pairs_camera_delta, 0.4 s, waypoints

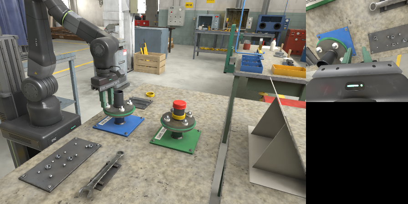R -190 5 854, -2 91 41, -53 34 -78, 31. Base. Camera 523, 3 -92 -40

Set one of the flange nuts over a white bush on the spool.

position x=-67 y=+47 z=-65 rotation rx=-1.2 ry=+21.9 rz=+9.8 grip=-3 | base forward=+0 left=+0 turn_left=+0.0
